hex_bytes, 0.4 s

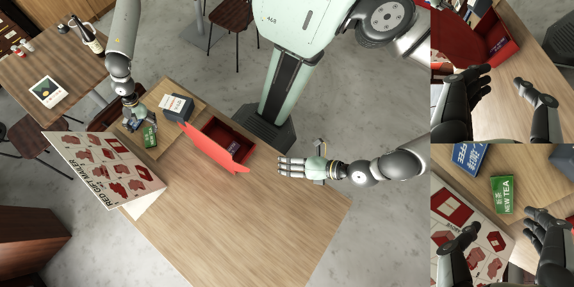R -368 772 383, -6 97 -25, 97 12 23, 78, tips 0 -49 145, 23 47 147, 0 47 146, -23 47 147. L 218 720 197, -67 67 32, 74 61 29, 40, tips 0 30 145, 23 -28 147, 0 -28 146, -23 -28 147. Base. Camera 894, -6 93 36, 100 6 0

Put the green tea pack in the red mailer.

87A7F29287619317F25A38007EC8008008158008008158008008178008077FF800800800800AEE800800800800800800800800800800800800800800800
